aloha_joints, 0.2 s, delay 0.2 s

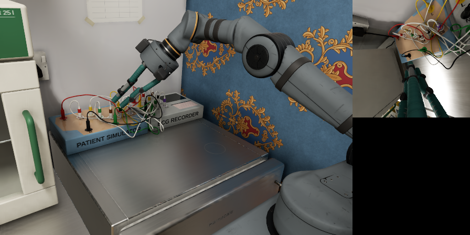R joints 98 -103 57 34 16 74 -42, 646 59 159, 39 57 -73, 39 -82 -42, 20. Torso joints 687. Camera -55 392 451, 72 -56 -41, -60 -80 5
[1.711, -1.806, 0.996, 0.589, 0.271, 1.295, -0.730, 0.16, 0.687]

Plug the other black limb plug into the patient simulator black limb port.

[1.841, -1.928, 0.725, 0.888, 0.106, 1.193, -0.443, 0.53, 0.688]
